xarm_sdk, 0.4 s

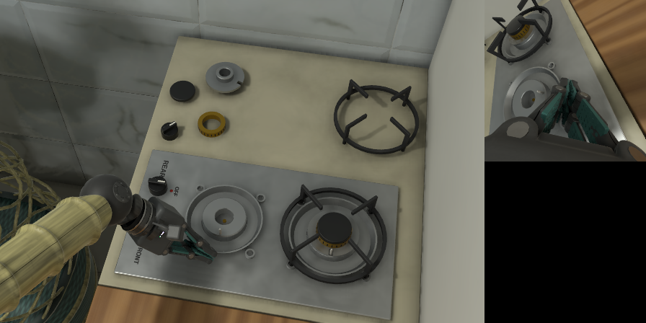R 715 -108 34, 64 14 -76, -41 -77 -48, 2. Camera 923 -630 1156, -14 54 -83, 97 24 0
arm.set_servo_cartesian([715.0, -108.0, 33.8, -147.4, -25.8, -43.5])
arm.set_gripper_position(13)

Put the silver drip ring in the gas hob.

arm.set_servo_cartesian([715.0, -108.4, 30.6, -147.8, -25.5, -43.3])
arm.set_gripper_position(91)
